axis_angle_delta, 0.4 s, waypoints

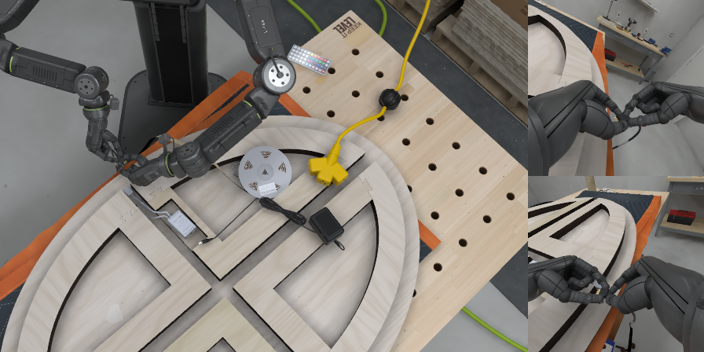R 520 -56 96, 24 61 -75, 79 -57 -21, 0, tips 13 31 104, 14 48 105, 5 37 55, -8 34 49, -18 33 45. L 532 -37 94, -55 -71 -44, -83 54 16, 4, tips 14 -28 104, 14 -51 105, 5 -38 53, -9 -35 47, -18 -35 43. Camera 1195 257 1643, -39 4 -92, -5 100 6

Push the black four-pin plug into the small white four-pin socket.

right position: 0.0 0.0 0.0; gripper: 0.0; thumb: 0.1 1.6 -0.6; index: 0.2 -1.6 -0.7; middle: 0.0 0.1 -0.2; ring: 0.0 0.1 -0.1; little: 0.0 0.1 -0.1
left position: 0.0 0.0 0.0; gripper: 0.0; thumb: 0.1 -1.2 -0.4; index: 0.2 1.2 -0.4; middle: 0.0 0.0 0.0; ring: 0.0 0.0 0.0; little: 0.0 0.1 0.1
